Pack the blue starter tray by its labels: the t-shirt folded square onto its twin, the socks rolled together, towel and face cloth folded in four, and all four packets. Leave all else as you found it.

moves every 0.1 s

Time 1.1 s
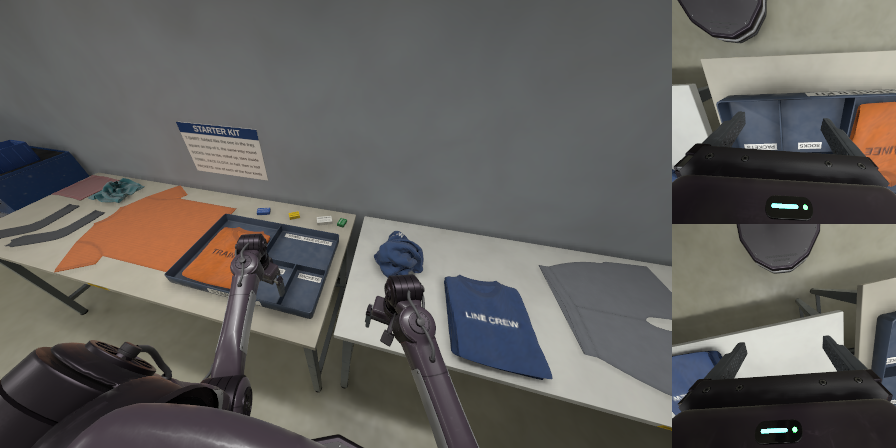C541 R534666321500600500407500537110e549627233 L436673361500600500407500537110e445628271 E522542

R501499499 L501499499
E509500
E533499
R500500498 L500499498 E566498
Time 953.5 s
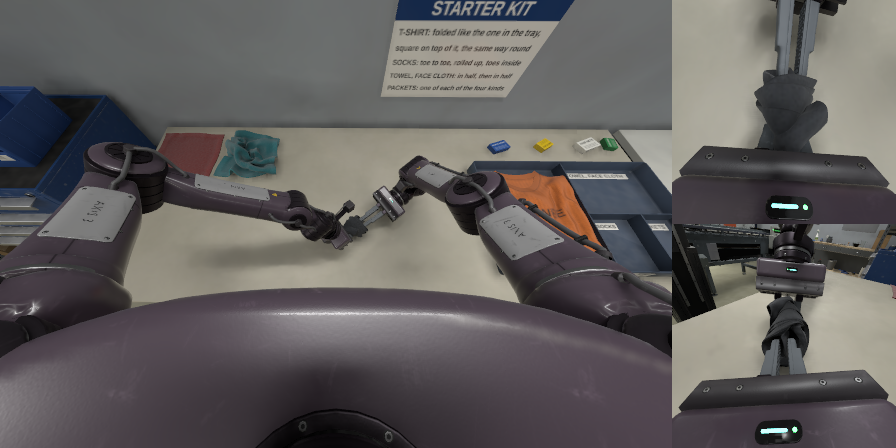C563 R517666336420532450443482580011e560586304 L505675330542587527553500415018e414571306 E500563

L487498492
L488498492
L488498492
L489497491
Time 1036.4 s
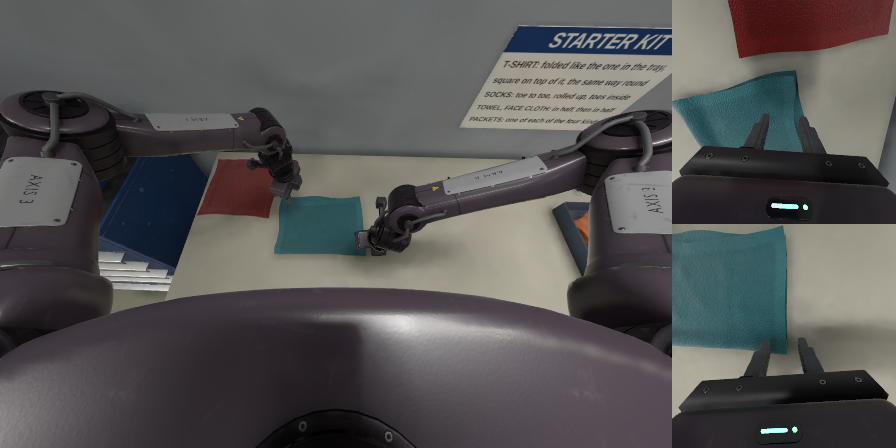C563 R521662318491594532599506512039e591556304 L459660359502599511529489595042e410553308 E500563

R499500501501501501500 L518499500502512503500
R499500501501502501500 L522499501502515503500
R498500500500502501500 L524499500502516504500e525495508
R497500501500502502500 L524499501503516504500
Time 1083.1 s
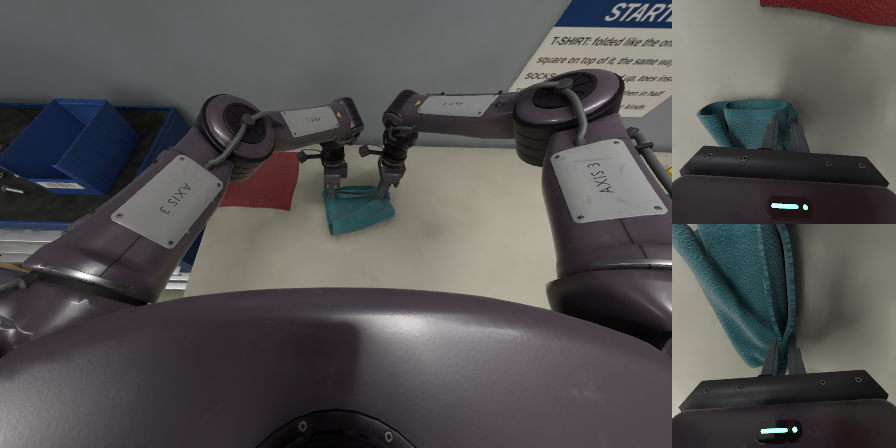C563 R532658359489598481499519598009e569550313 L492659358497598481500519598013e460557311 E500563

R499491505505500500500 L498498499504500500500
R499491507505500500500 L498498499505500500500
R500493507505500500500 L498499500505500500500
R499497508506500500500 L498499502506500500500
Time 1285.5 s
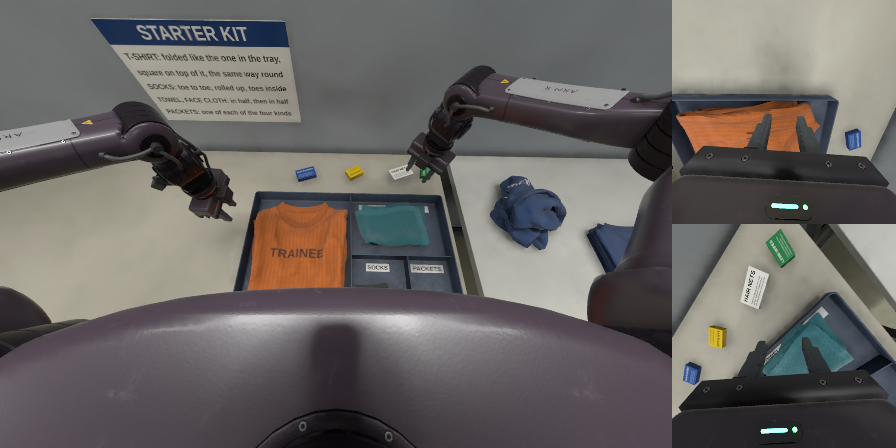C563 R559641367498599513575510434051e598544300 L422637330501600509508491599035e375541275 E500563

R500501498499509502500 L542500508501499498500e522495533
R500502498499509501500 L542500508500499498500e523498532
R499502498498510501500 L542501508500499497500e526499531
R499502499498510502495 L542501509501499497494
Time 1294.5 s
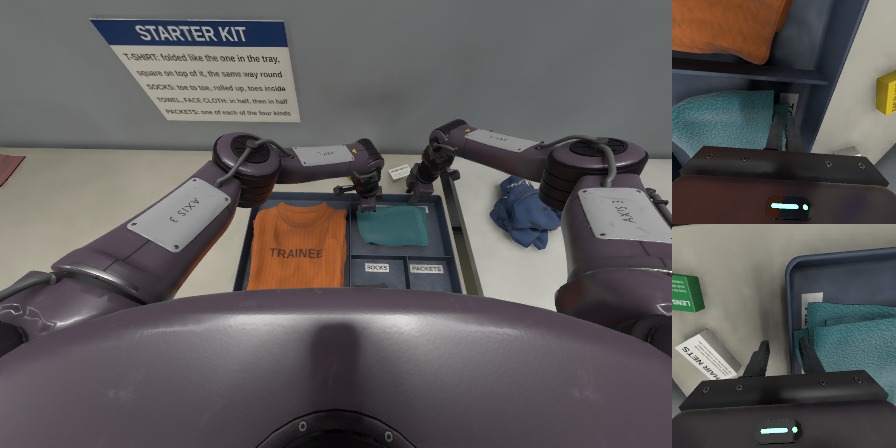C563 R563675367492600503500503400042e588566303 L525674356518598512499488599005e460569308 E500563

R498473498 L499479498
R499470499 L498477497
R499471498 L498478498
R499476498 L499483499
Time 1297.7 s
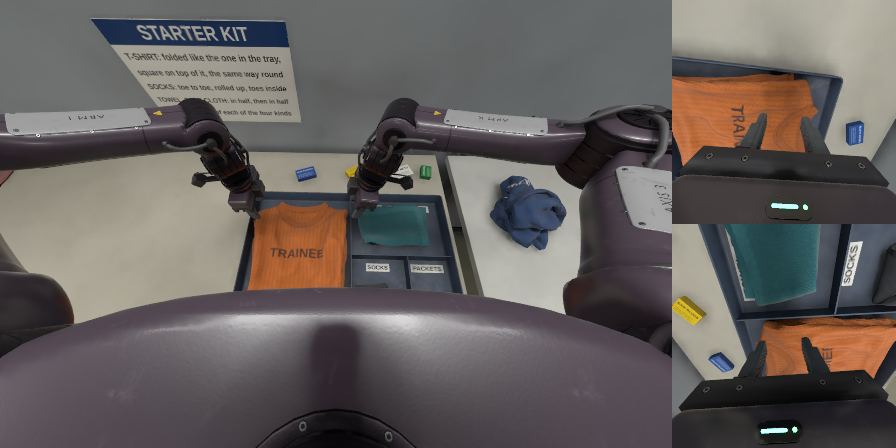C563 R508642336481598504500504400050e588555306 L438642335500600505499495600049e385542290 E500563

R487500493e490501505 L487499496
L497499498
R502499500
hold
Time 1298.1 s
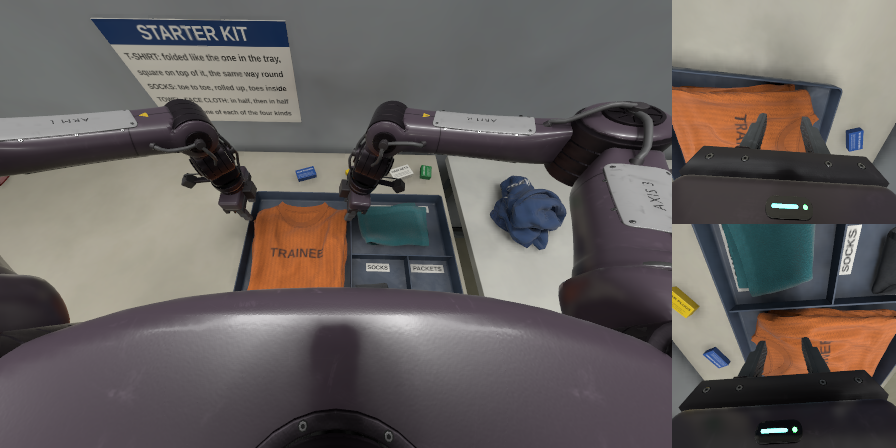C563 R505642335481598504500504400050e585555308 L434642334500600505500495600049e383542287 E500563

hold
hold
R501500498 L501499499
R502500499 L502500499
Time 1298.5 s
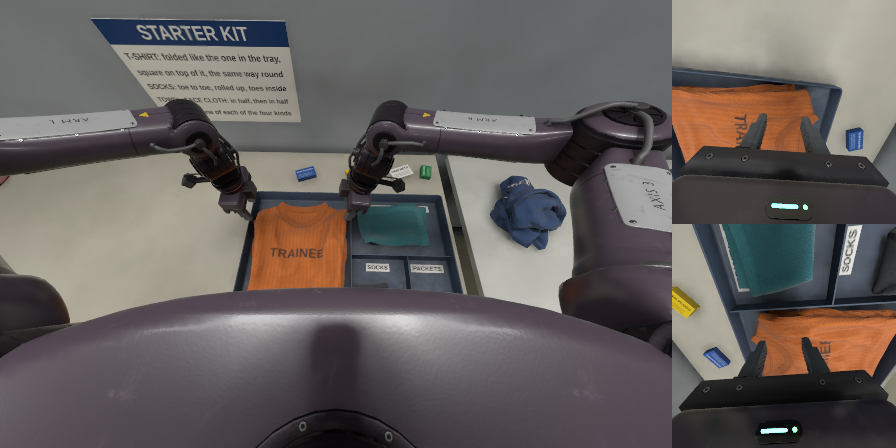C563 R505642335481598504500504400050e585555308 L434642334500600505499495600049e383542287 E500563

hold
hold
hold
hold
B500502500
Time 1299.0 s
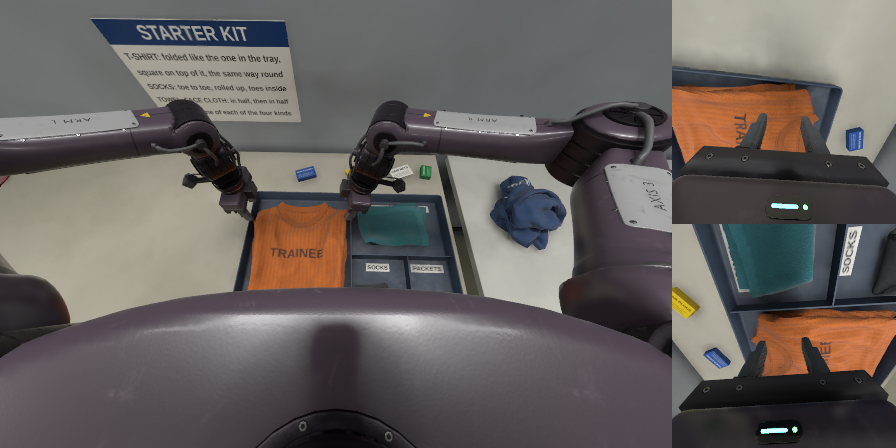C563 R505642335481598504500504400050e585555308 L434642334500600505499495600049e383542287 E500563

B500505500
B500508500
B500511500
L499499499 B500515500
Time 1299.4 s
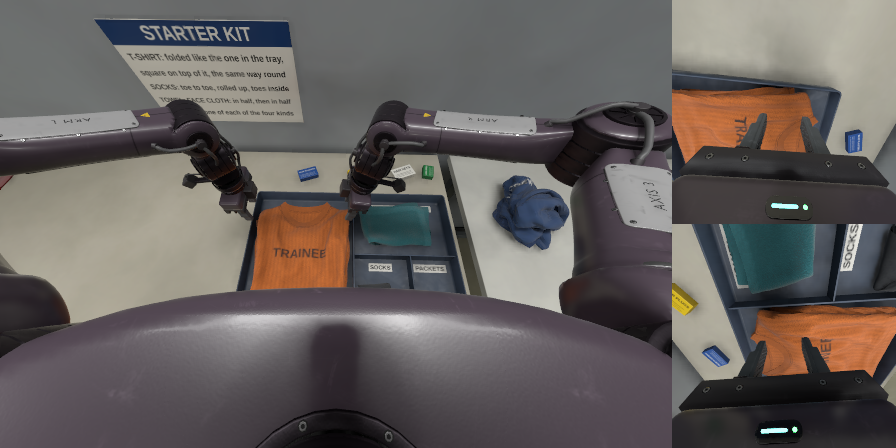C563 R505642335481598504500504400050e585555308 L434642334500600505499495600049e383542287 E500563

B500519500
B500522500
B500524500
B499527500
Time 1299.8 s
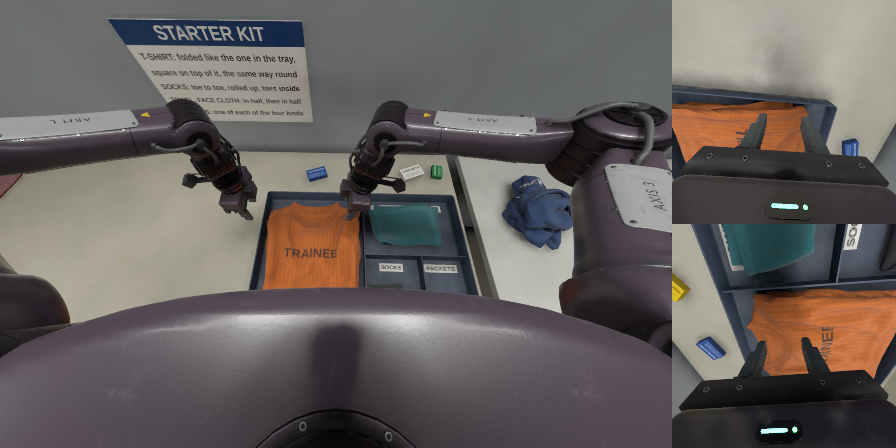C563 R505642335481598504500504400050e585555308 L434642334500600505499495600049e383542287 E500563

B499531500
B500534500
B500536500
B500539500
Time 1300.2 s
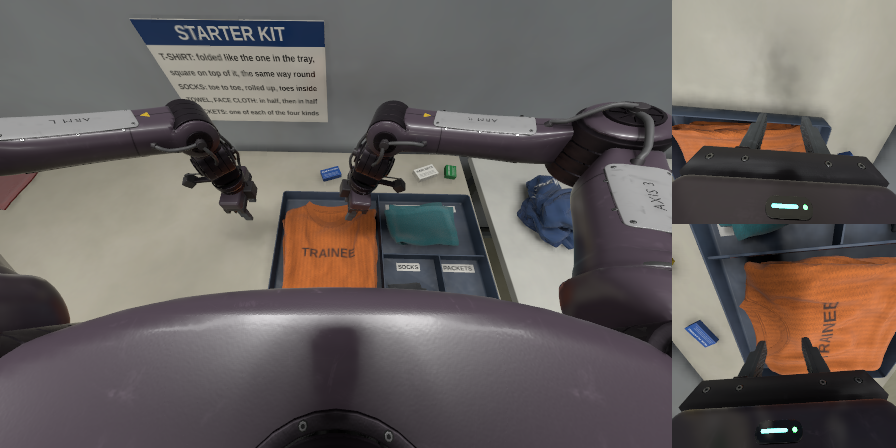C563 R505642335481598504500504400050e585555308 L434642335500600505499495600049e383542288 E500563

B499542500
B499545500
B500547500
B500549500
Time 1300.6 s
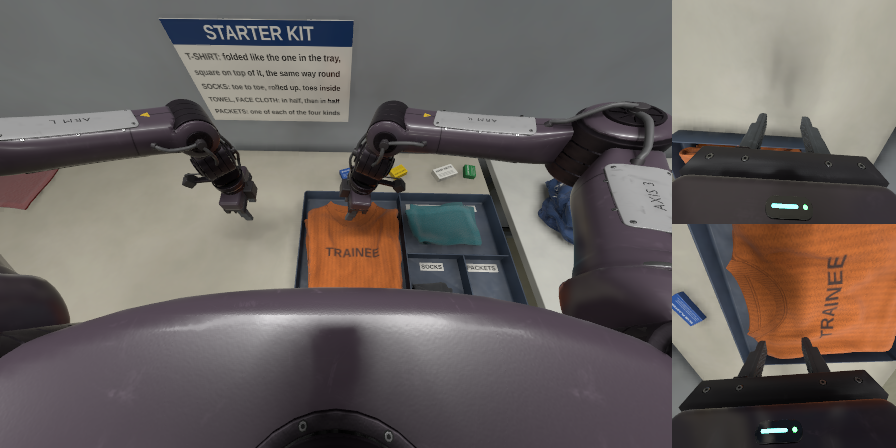C563 R505642335481598504500504400050e582555308 L434642334500600505499495600049e380542287 E500563

B499551500
B499554500
B500555500
B500557500
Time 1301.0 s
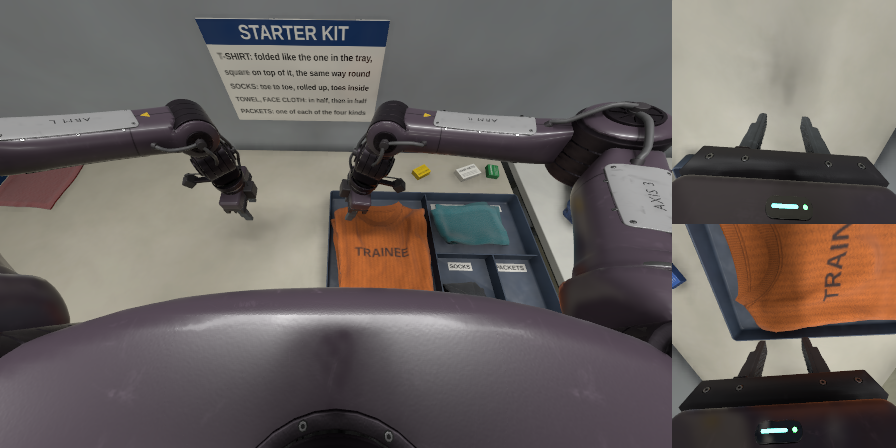C563 R505642335481598504500504400050e585555308 L434642334500600505499495600049e383542287 E500563

B499559500
B499561500
B499561500
B500562500
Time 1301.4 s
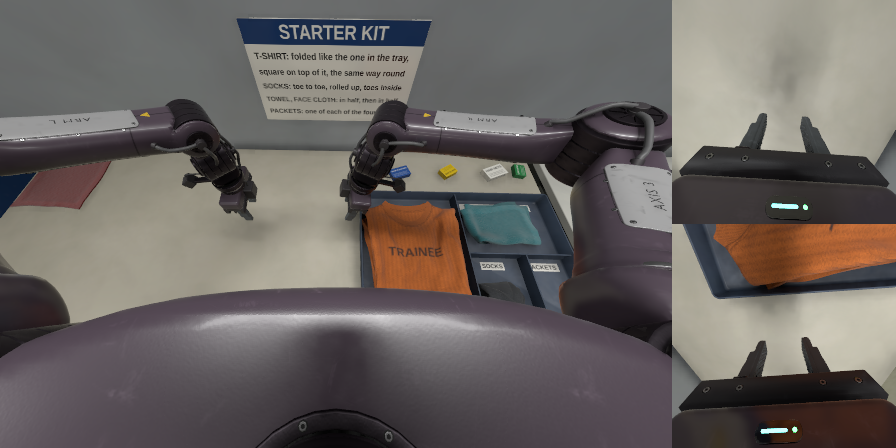C563 R505642335481598504500504400050e585555308 L434642334500600505499495600049e383542287 E500563

B500564500
B499565500
B499565500
B499566500
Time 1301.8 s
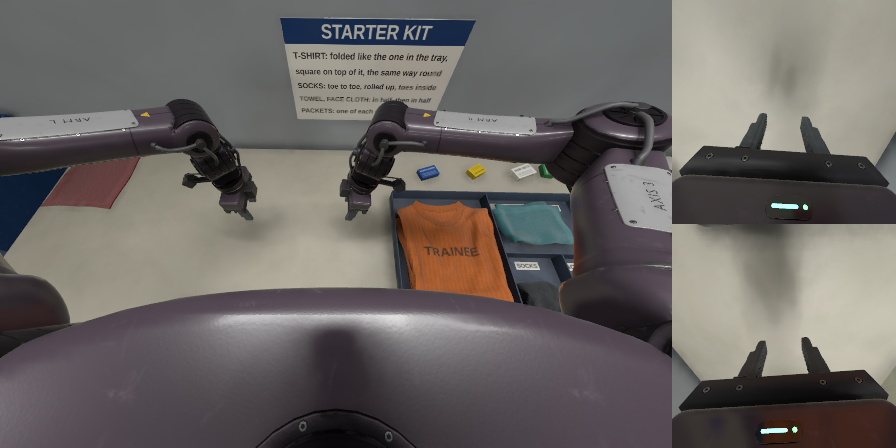C563 R505642335481598504500504400050e585555307 L434642334500600505499495600049e383542287 E500563

B500567500
B499567500
B499566500
B499566500
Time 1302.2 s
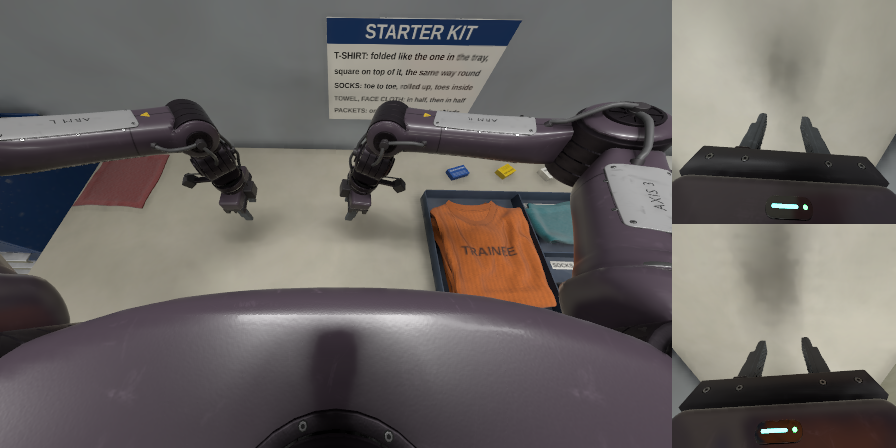C563 R505642335481598504500504400050e586555307 L434642334500600505499495600049e384542287 E500563

B500566500
B500565500
B500564500
B499563500
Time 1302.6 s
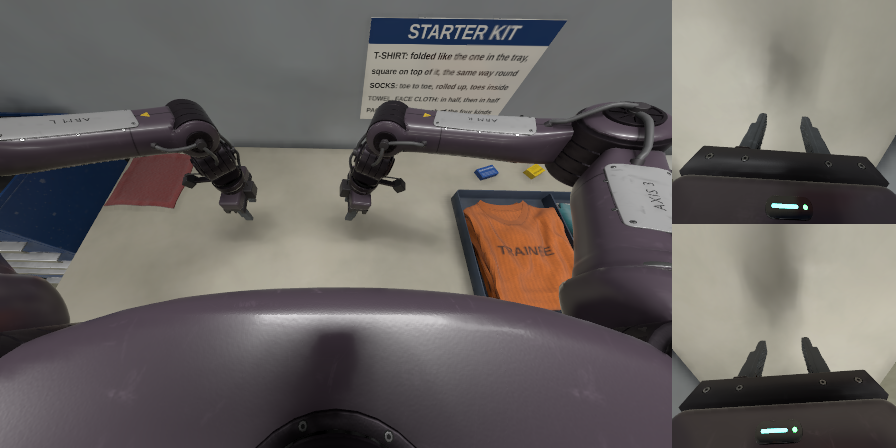C563 R505642335481598504500504400050e585555308 L434642334500600505499495600049e383542287 E500563

B499562499
B499561499
B499560500
B499559500
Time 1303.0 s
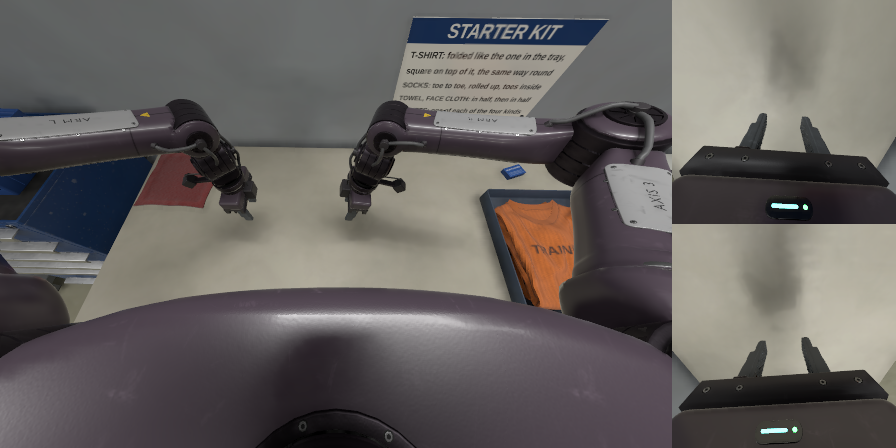C563 R505642335481598504500504400050e585555308 L434642334500600505499495600049e383542287 E500563

B500557500
B500555500
B500553500
L502499499 B499551500
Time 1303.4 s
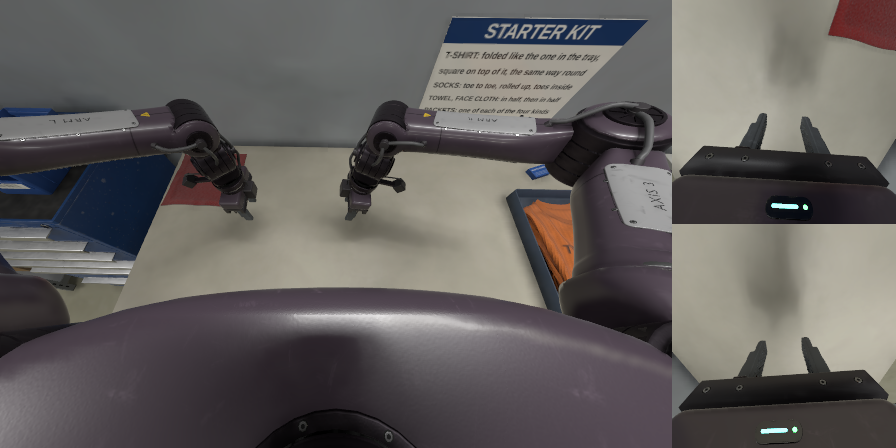C563 R505642335481598504500504400050e586555307 L435642334500600505499495600049e384542287 E500563

B499549500
B499546500
B500543500
B500541500
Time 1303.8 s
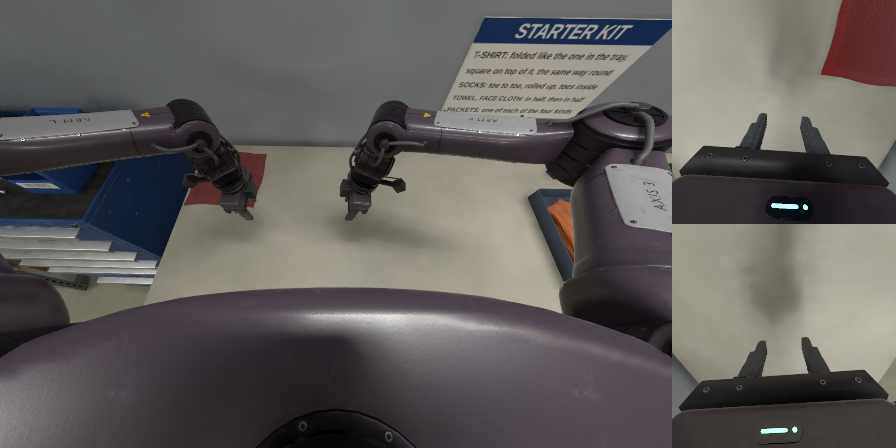C563 R505642335481598504500504400050e586555308 L435642335500600505499495600049e384542288 E500563

B500539500
B500536500
B499533500
B499530500
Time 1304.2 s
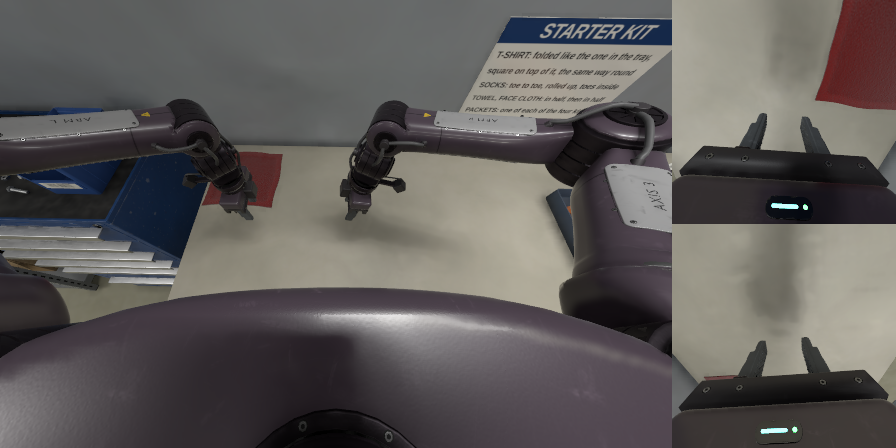C563 R505642335481598504500504400050e586555307 L435642334500600505499495600049e384542287 E500563

B500527500
B500524500
B500520500
B500517500
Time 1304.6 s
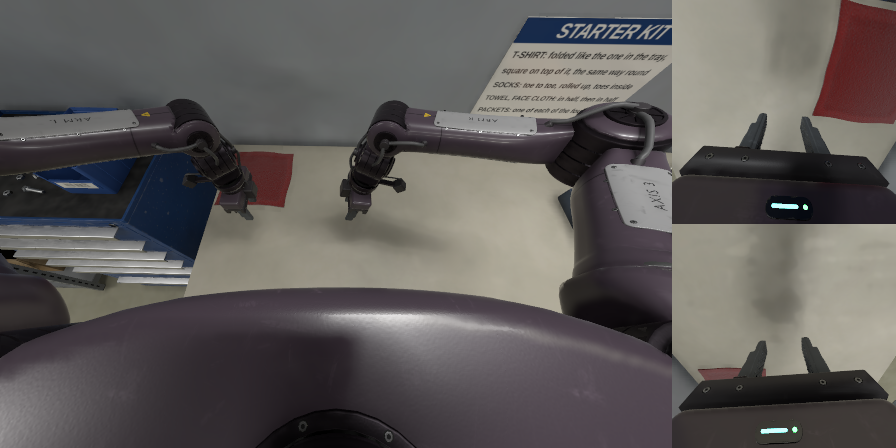C563 R505642335481598504500504400050e586555307 L435642335500600505499495600049e384542288 E500563

B500514500
B499511500
B500507500
B500504500
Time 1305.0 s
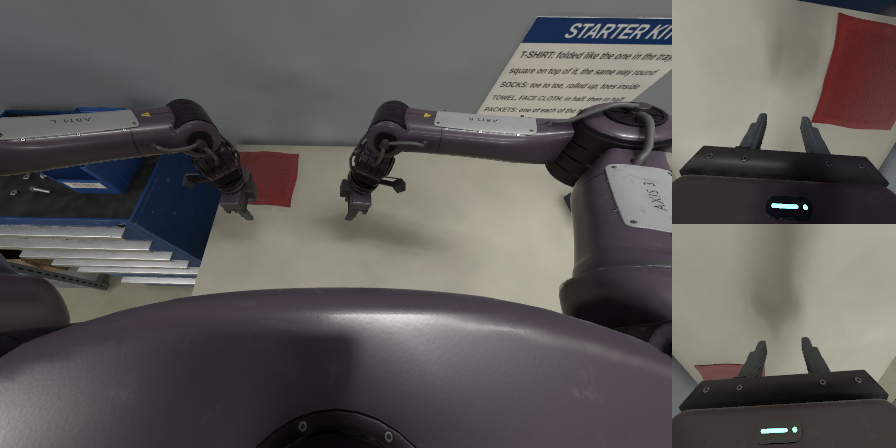C563 R505642335481598504500504400050e586555308 L435642334500600505499495600049e384542288 E500563

hold
hold
hold
hold
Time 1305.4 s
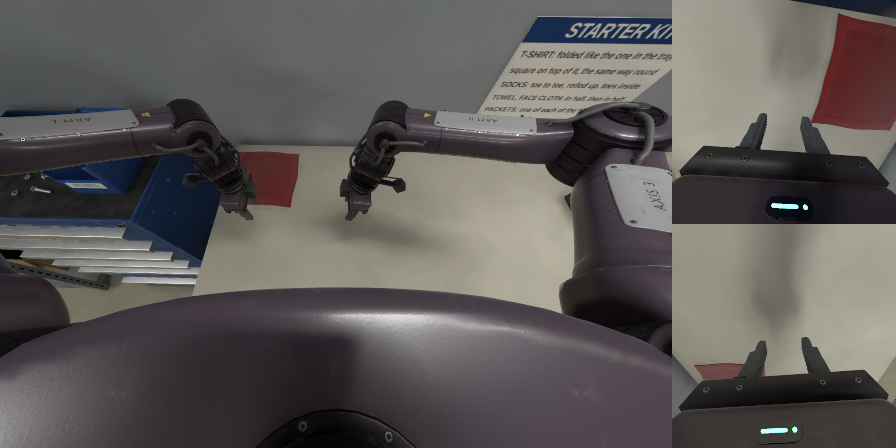C563 R505642335481598504500504400050e585555307 L434642335500600505499495600049e383542287 E500563

hold
R507500496 L503504507
R516500493500500499500 L506509517
R526501490500500498500 L510514527500501501500
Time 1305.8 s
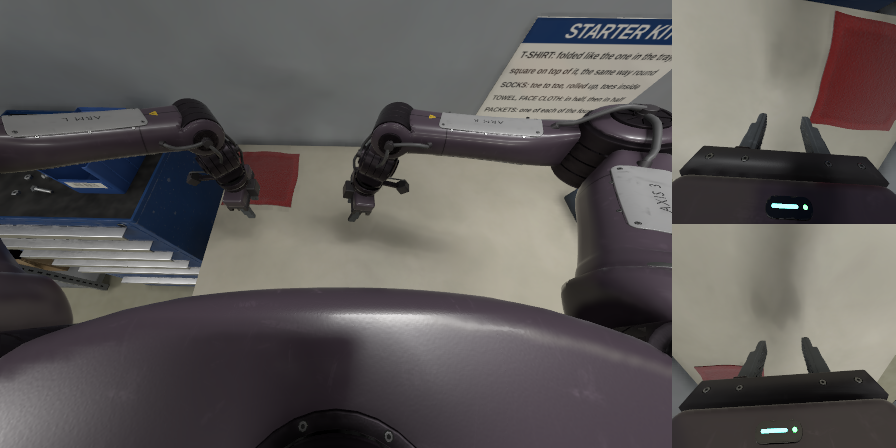C563 R508642334482598504500504400050e588555306 L436644338500600505499495600049e386543291 E500563

R532501487500500498500 L512518533499501501496
R534502485500501498500 L512519534499501501500
R534502484500501497500 L510519532500501501500
R533501484500500497500 L508518528500501501500
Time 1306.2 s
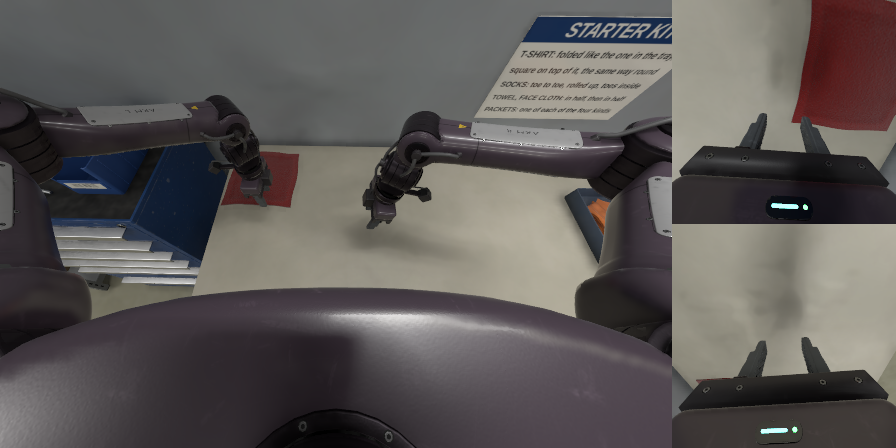C563 R522643328485599504499504400050e598555299 L439653353498600503501497600049e398547301 E500563

R532501484500500497500 L507518524500501501500
R532501483500500497500e520495482 L506517520501501501496
R532502483500500497500e519495481 L505517516500501501500
R532502483500500497500e521498478 L503516512
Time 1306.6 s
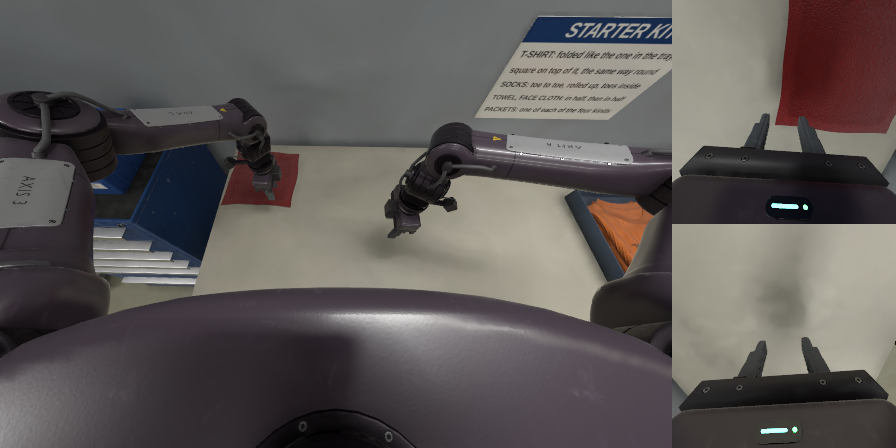C563 R536644321489599504499504400050e608553290 L442661363497600502503498600041e409553307 E500563

R532502482500501497500e519499477 L503516509
R532502482500501497500e518498476 L502516508
R531502482501500497500e518497474 L502515508
R531502481501501497500 L502515506
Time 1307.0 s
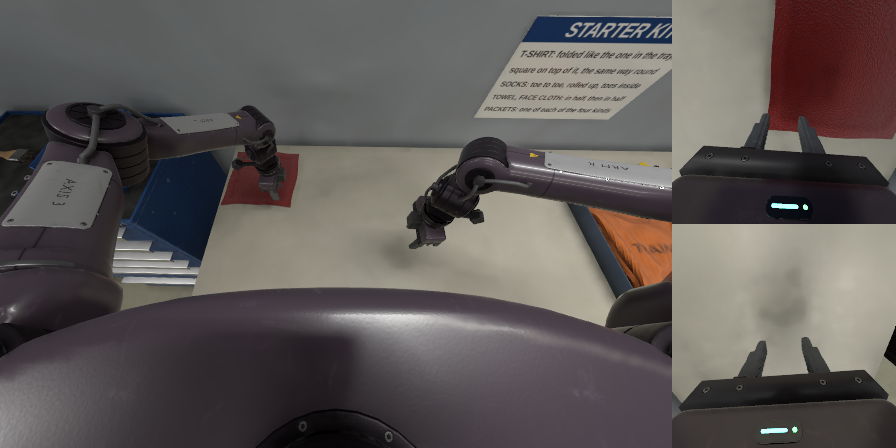C563 R550645314493600505499505400050e617552279 L443668367497600502503498600041e416559309 E500563

R531501481500501497500 L502514505
R531502480500500497500 L501514503
R530502480501501497500 L500512503
R524502483500501497500 L499510501
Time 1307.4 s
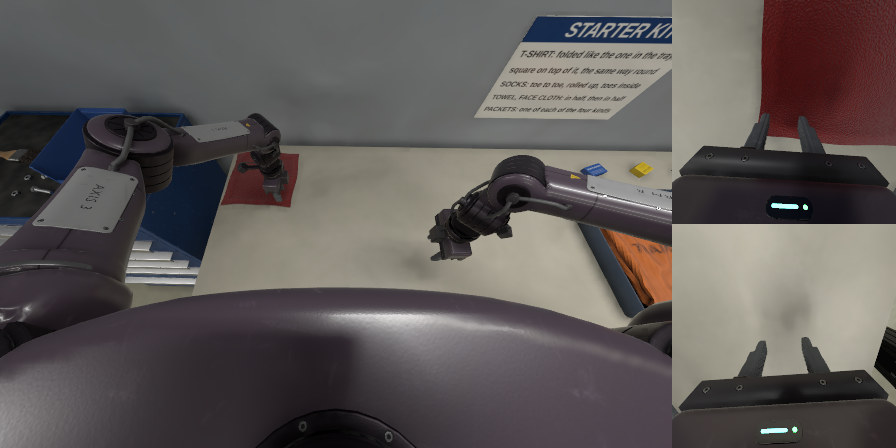C563 R562646307497600506498506400050e624552264 L444674369497600502503498600041e421564310 E500563

R517501488500500498500 L499506500
R508500494 L499503499
hold
hold
